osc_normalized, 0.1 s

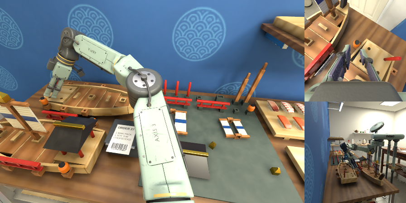R 466 659 133, -48 40 -78, 58 81 5, 27. Base. Head 29 40. Camera 230 41 498, 67 37 -65, 48 -88 0

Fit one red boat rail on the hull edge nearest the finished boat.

[0.076, -0.115, 0.055, 0.035, -0.077, 0.107, 0.55, 0.000, 0.000, 0.000, 0.000, 0.000]
